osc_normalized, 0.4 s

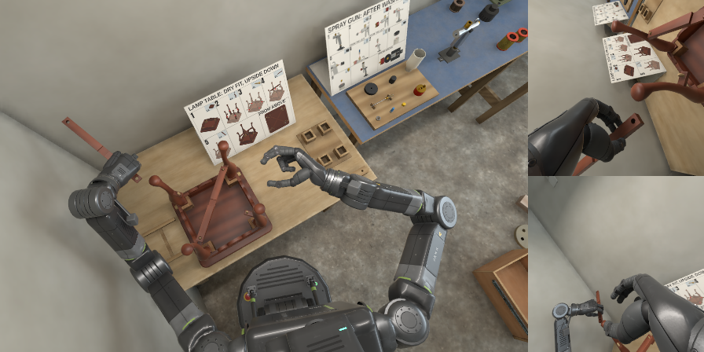R 423 28 513, -6 98 -17, 96 10 26, 40, tips 15 19 124, 24 74 126, 6 74 125, -10 40 66, -21 40 59. L 556 441 362, 42 42 -81, -68 74 3, 16, tips 15 -31 124, 24 -63 125, 6 -63 125, -10 -43 56, -22 -42 51. Base. Camera 199 80 1181, 31 -5 -95, -17 -99 0

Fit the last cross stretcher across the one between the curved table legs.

[-0.002, 0.001, 0.001, 0.000, 0.000, 0.000, 0.17, 0.000, 0.000, 0.000, 0.000, 0.000, 0.000, 0.000, 0.000, 0.000, 0.000, 0.000, 0.000, 0.000, 0.000, 0.000, -0.292, -0.245, 0.309, -0.292, -0.255, -0.196, 0.97, 0.000, 0.000, 0.000, 0.000, 0.000, 0.000, 0.000, 0.000, 0.000, 0.000, 0.000, 0.000, 0.000, 0.000, 0.000, 0.000, 0.000, 0.000]
